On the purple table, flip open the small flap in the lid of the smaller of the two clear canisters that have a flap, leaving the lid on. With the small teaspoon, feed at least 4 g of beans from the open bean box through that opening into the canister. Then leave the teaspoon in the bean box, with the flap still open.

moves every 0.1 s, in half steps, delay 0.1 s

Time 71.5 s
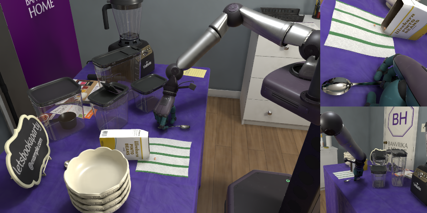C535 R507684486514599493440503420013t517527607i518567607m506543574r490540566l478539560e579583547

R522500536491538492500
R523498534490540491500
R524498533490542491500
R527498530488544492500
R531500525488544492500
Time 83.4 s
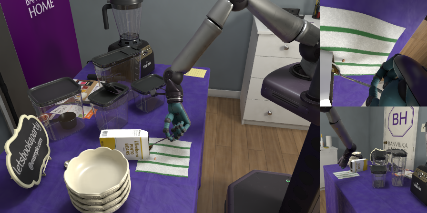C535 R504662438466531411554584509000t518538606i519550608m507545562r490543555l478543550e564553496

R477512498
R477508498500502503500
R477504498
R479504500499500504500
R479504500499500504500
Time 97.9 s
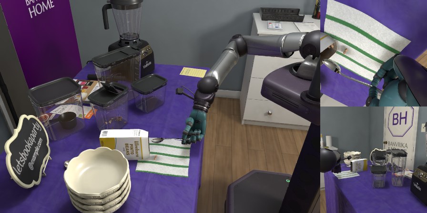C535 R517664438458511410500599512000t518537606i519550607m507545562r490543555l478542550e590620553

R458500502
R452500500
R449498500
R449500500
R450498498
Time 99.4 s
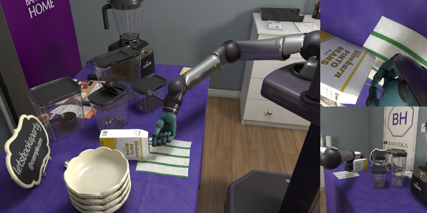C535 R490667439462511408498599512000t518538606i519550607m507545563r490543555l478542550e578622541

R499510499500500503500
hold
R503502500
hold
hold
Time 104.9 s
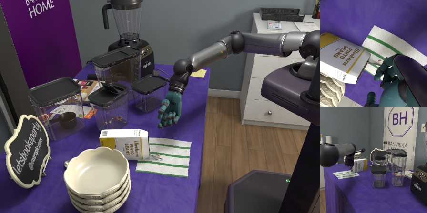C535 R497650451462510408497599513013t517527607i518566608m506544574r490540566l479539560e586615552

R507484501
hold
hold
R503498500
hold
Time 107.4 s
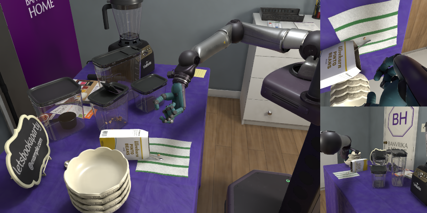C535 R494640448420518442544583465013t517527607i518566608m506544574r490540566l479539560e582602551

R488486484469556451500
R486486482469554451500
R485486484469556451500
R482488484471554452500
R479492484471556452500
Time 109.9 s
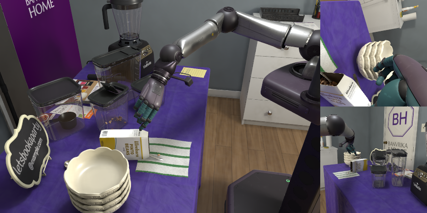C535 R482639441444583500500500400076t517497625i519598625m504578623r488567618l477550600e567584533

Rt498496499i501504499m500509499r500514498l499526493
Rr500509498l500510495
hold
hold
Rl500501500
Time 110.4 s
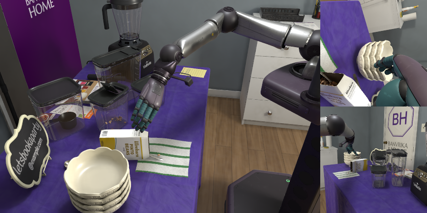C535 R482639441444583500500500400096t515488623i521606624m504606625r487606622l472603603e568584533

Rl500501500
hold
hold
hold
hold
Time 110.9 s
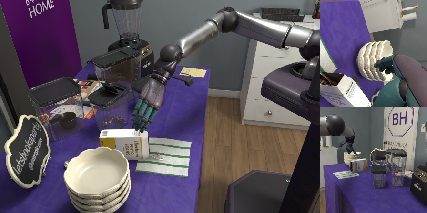C535 R482639441444583500500500400096t515488623i521606624m504606625r488607621l472604602e568584533

hold
hold
R500506500t500502501i500497501m500497500r500497500l500498501
R494516500t500511501i500485501m500487500r500488500l500491505
R487534499t500512501i500485501r500488500l500490505
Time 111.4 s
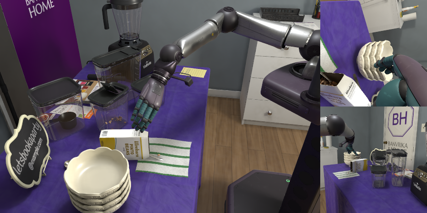C535 R482639441444583500500500400096t515488623i521605624m504606625r488606621l472604603e567584533

R479546500t500511501i500493500m500494500r500493500l500496502
R474554498t500509502i500500501r500495500l500498501
R472554499t500497499i500499500m500496500r500496500l500498501
R472550499t500499499m500498500
R473548500t500510501i500490500m500494500
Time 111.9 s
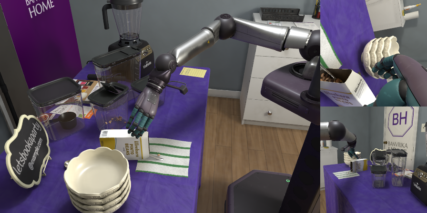C535 R477648441444583500500500400076t515502626i521592626m504594625r488592621l472594608e565591530

R474544498t500500499i501500500m500498500
R473544500t500498499i500502500
R474542498t500495498
R474540498t500503500i500498500m500499500
R480532498t501517500i500490500m500495500
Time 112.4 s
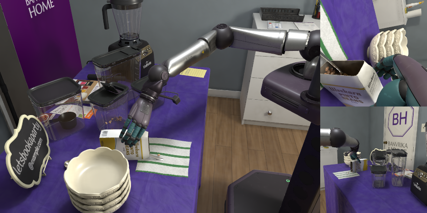C535 R470659441444583500500500400073t515502625i521590626m504590625r488591621l472593608e563600526

R484522499t500501500i500501500m500501500
hold
hold
hold
hold
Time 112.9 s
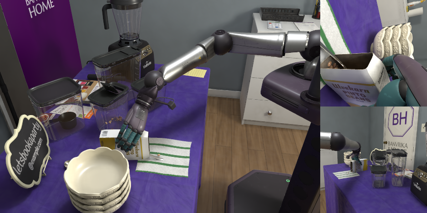C535 R467664441444583500500500400070t515505625i521590626m504590625r488591621l472593608e561604523

hold
hold
Rt500504500i500496500m500495500r500495500l500495501
hold
Rt500504500m500495500r500495500l500494501
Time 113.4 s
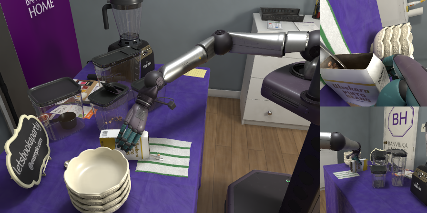C535 R467664441444583500500500400070t515505625i521589626m504590625r488590621l472591609e561604523

Rt500504500i500496500m500495500r500495500l500494500
Rt500504500i500496500m500495500r500495500
Rt500504500i500496500m500495500r500495500l500496500
Rt500504500i500496500m500495500r500495500l500495500
Rt500504500i500495500m500495500r500495500l500495500
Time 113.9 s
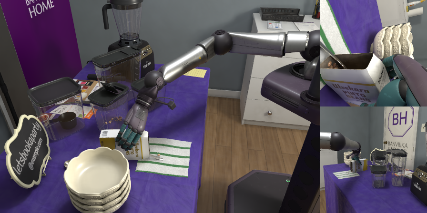C535 R467664441444583500500500400056t515511625i521583626m504581625r488581621l472582609e561604523

Rt500504500i500495500m500495500r500495500l500495500
Rt500504500i500495500m500495500r500495500l500495500
Rt500504500i500494500m500499500r500495500l500495500
Rt500499500i500494500m500501500r499500500l500495500
Rt500506499i500497499m500498499r500499500l501500500
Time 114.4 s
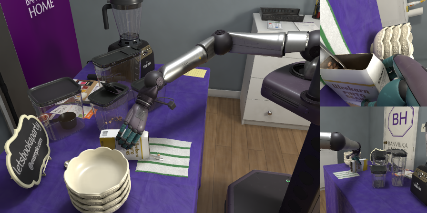C535 R467664441444583500500500400046t515515625i521575626m504575625r488574622l472574609e561604523

Rt501522496i500491498m500494499r500498500l501499500
Rt503535491i500484496m501491498r500496499
Rt503537488i499481495m501490497r500495499l500498500
Rt503537488i499479495m500488497r500494499
Rm500488497
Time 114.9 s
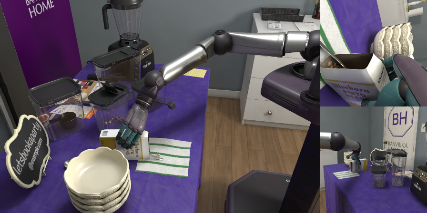C535 R467664441444583500501500400041t516518624i521574625m504574625r487574622l473573609e561604523

hold
Rl500497500
hold
hold
hold
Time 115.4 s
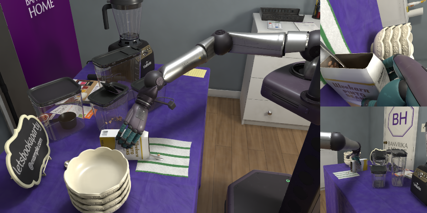C535 R467663441444583500501500400041t516518624i521574625m504573625r487573622l472572609e561604523

hold
R501496499500500497500
R499494499501500496500
R494490500500502492500
R492486500499502489500
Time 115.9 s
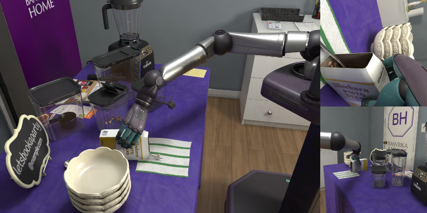C535 R467663441445584500501500400041t516518624i521574626m504573625r487573622l472572609e561604522

R490482502501502484500
R494480500500500482500t500536488r501495499l500498500
R501478499500500479500
R513472498499500477500
R518470498499500477500
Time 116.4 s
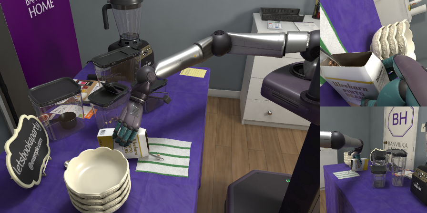C535 R465661441455589500500500400041t517518624i520574626m504573625r487572622l472571609e559603517

R523466499499500477500t499537488l501497500
R521468500502500477500
R525466499500500476500
R530468500500500473500
R535468500500500470500
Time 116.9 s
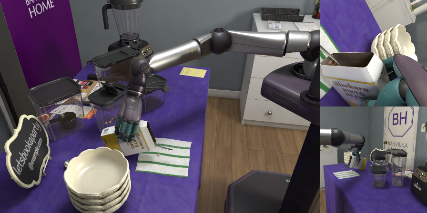C535 R470655441471596500501500400041t517518624i520574626m504573625r488572622l472571610e557599513

R537468501501500469500
R538472499501500472500t498537488i500479494
R533478500500500476500
R524482500500500482500
hold
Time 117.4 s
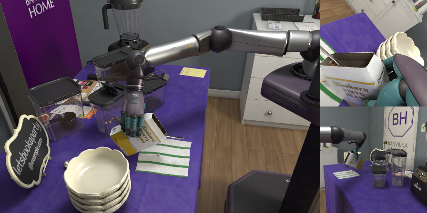C535 R477650441492600500500500400041t517518624i521574625m504573625r488572622l472571610e556595510

hold
hold
hold
hold
Rt497537488
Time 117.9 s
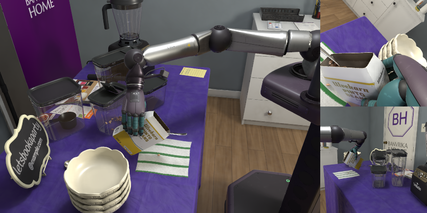C535 R479649441497600500501500400041t516518624i521573625m504573625r488572622l472571610e556595509

hold
hold
hold
hold
hold
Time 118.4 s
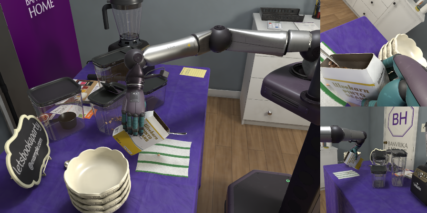C535 R479649441497600500501500400041t515518624i521573625m504573625r488573622l472571610e556595509

hold
hold
hold
hold
hold
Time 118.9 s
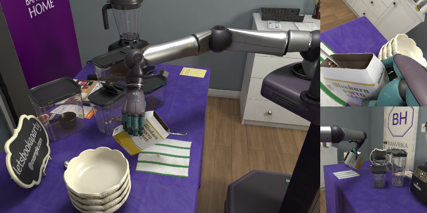C535 R479649441497600500501500400041t515517624i521573625m504573625r488573622l472571610e556595509

hold
hold
hold
hold
hold
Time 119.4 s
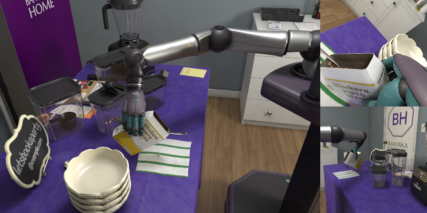C535 R479649441497600500501500400041t515517624i521573625m504573625r488573622l472571610e556595509

hold
hold
hold
hold
hold
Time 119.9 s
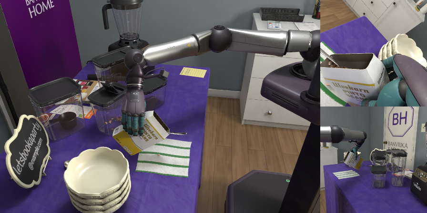C535 R479649441497600500501500400041t515517624i521573625m504573625r488573622l472571610e556595509

hold
hold
hold
hold
hold
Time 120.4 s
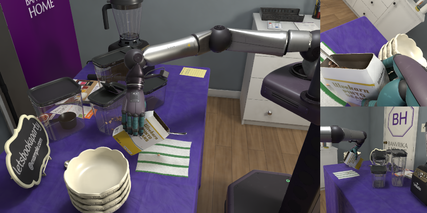C535 R479649441497600500501500400041t515517624i521573625m504573625r488573622l472571610e556595509

hold
hold
hold
hold
hold
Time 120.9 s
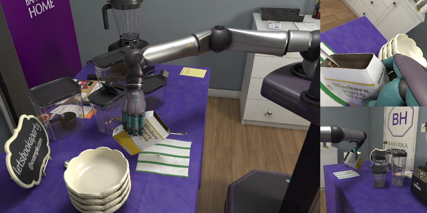C535 R479649441497600500501500400041t515517624i521573625m504573625r488573622l472571610e556595509

hold
hold
hold
hold
hold
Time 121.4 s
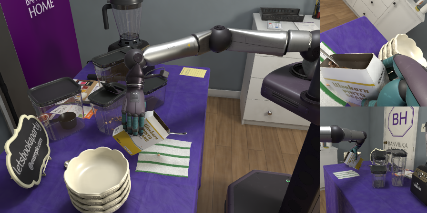C535 R479649441497600500501500400041t515517624i521573625m504573625r488573622l472571610e556595509

hold
hold
hold
hold
hold
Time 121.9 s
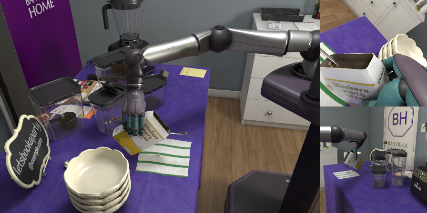C535 R479649441497600500501500400041t515517624i521573625m504573625r488573622l472571610e556595509

hold
hold
hold
Ri500481495l501498499
hold
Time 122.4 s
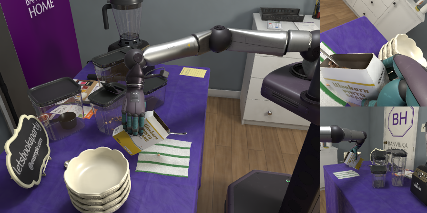C535 R479649441497600500501500400041t515517624i521573625m504573625r488573622l472571610e556595509

R507494498503492503500
R513492498504484504500
R520488496510468507500
R524486495516456509500
R527484494520446510500
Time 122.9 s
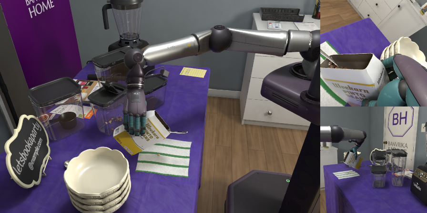C535 R480649441495600502509502400041t515518624i521573625m504573625r488573622l472572609e556594508

R528484493522444512500
R527482494523442510500
R525484496523442510500
R522486496525442509500
R521486495525444509500
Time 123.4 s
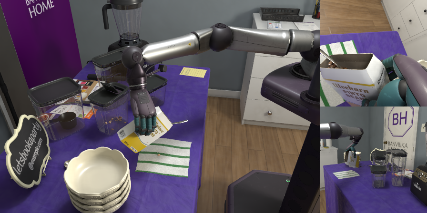C535 R485646440484598513547519414041t515518624i521573625m504573625r488573622l472572609e554589499

R518486495527444508500
R518486495529444507500
R514486496530446508500
R510486498530446508500
R506488497532446507500
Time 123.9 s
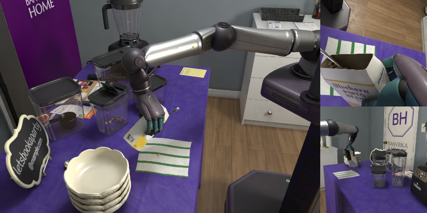C535 R487644440471593522575537445041t515518624i521573625m504573625r488573622l472572609e553585488

R503488497533446505500
R500490497534448507500
R496494499534448507500
R493498499536448505500
R489502501537450504500
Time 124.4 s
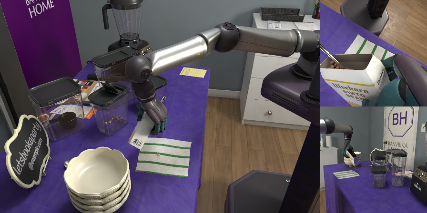C535 R486642440456585529587549488041t515518624i521573625m504573625r488573622l472572609e554582478

R486502501538450505500
R483504501538450505500
R480504501540450504500t500537488m501488496l500498500
R477504501540452504500
R473504503541454502500
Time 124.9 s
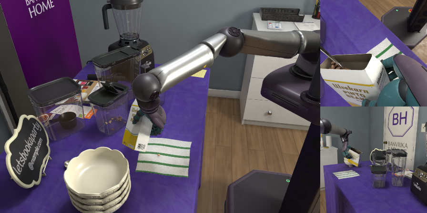C535 R482643440443575532581547534041t514518624i521573625m504573625r488573622l473572609e556583468

R470504503541454502500
R468508503544454502500
R466514502544454502500
R465524503545454500500
R463532505544456499500
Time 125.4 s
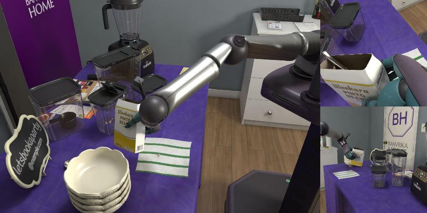C535 R474645441431565532562531572041t514518624i521573625m504573625r488573622l472572609e557586460

R463538505545456498500
R463544505544460499500t501537488
R475548504533470500500
R485550502520482502500
R496544502
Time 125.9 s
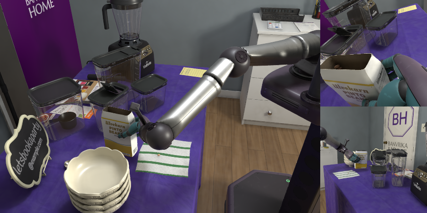C535 R466654441423557529537503593041t515517624i521573625m504573625r488573622l472572609e559595455

R501534501
R504520501
R504510501
hold
hold
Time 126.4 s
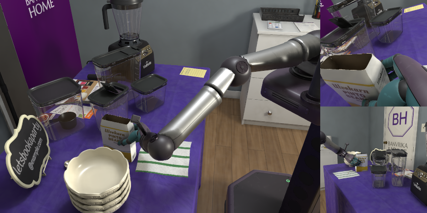C535 R465660441422556528534500594041t515517624i521573625m504573625r488573622l472572609e560601453

Rt502537488l499497500
R503504503500500500500
hold
hold
hold
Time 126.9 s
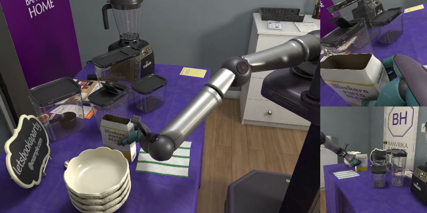C535 R465660441422555528534500594041t515517624i522573625m504573625r488573621l472572609e560602452

hold
hold
hold
hold
hold
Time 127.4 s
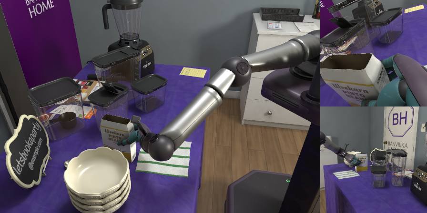C535 R465661441422555528533499594041t515517624i522573625m504573625r488573621l472572609e560602452

hold
hold
hold
hold
hold
